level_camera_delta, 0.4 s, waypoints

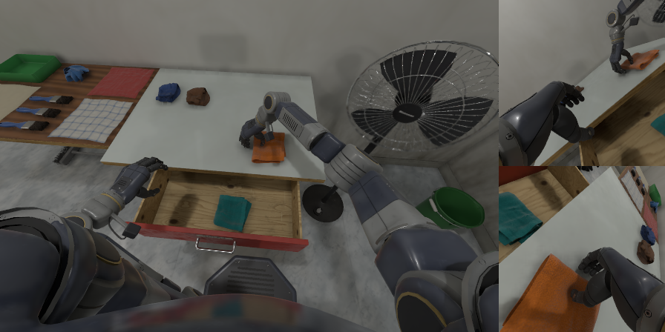R 23 610 504, 23 97 11, -97 22 9, 44, tips 15 17 124, 21 76 125, 4 76 125, -13 77 121, -28 79 110. L -279 506 279, 17 85 50, -27 53 -81, 59, tips 14 -10 124, 21 -84 126, 4 -84 125, -12 -84 122, -27 -87 109. Base. Head 5 57. Camera 1432, 0 84 54, 100 0 0

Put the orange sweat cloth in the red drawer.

R501502500499500499490t500509499i500495499m500498499r500494500l500494500 L500500500500500500501t500500500i500500500m500500500r500500500l500500500
